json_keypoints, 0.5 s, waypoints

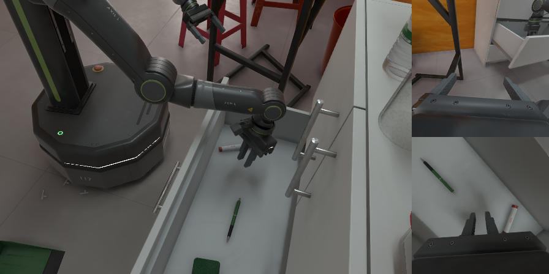R 566 -277 67, -17 -15 -97, -66 75 0, 22. L 402 250 141, 72 -51 -46, -56 -83 4, 110. Camera 489 -826 800, -5 64 -76, 99 13 5
{"right": {"points": [587.4, -259.3, 184.3, 580.1, -292.7, 67.4, 552.9, -261.3, 67.5]}, "left": {"points": [315.0, 311.5, 196.9, 365.6, 196.5, 143.6, 438.2, 304.2, 138.6]}}

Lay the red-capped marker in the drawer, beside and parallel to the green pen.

{"right": {"points": [580.7, -172.5, 169.5, 560.5, -210.6, 53.6, 541.8, -154.1, 53.6]}, "left": {"points": [314.9, 311.5, 196.8, 365.6, 196.5, 143.6, 438.1, 304.2, 138.7]}}
